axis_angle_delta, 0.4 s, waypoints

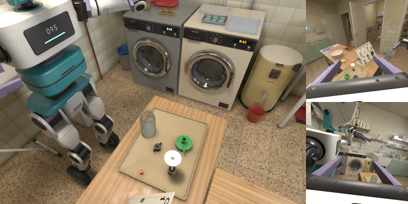R 249 -254 400, 19 98 -7, 98 -19 7, 128. L 395 72 491, 65 -70 -29, -73 -69 2, 128. Base. Camera 814 -424 703, -34 61 -72, 89 46 -4

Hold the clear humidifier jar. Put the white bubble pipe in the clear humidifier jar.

base: 1.1 0.0 1.4
